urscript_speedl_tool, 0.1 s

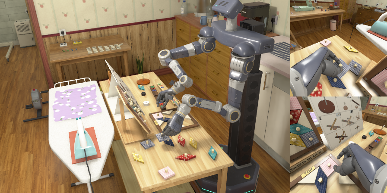R 37 935 1626, -39 84 -38, -71 -1 70, 13, tips 14 27 124, 15 67 125, 7 44 70, -10 40 62, -22 40 56. L 37 926 1298, -63 77 13, 13 -6 99, 2, tips 15 -34 124, 16 -57 125, 7 -45 62, -10 -43 56, -22 -42 51. Base. Camera 1010, -3 47 88, 100 7 0

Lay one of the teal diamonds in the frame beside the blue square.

speedl(in_tool([-0.087, 0.197, -0.051, -0.32, -0.03, 0.53]), a=5) # right
rq_move(221) # right
set_thumb([0.000, 0.000, 0.000]) # right
set_index([0.000, 0.000, 0.000]) # right
set_middle([0.000, 0.000, 0.000]) # right
set_ring([0.001, 0.000, 0.022]) # right
set_little([0.001, 0.000, 0.011]) # right
speedl(in_tool([-0.015, 0.232, 0.007, -0.09, -0.02, 0.05]), a=5) # left
rq_move(255) # left
set_thumb([0.000, 0.000, 0.000]) # left
set_index([0.000, 0.000, 0.000]) # left
set_middle([0.000, 0.000, 0.000]) # left
set_ring([0.000, 0.000, 0.000]) # left
set_little([0.000, 0.000, 0.000]) # left
set_base([0.000, 0.000, 0.00])
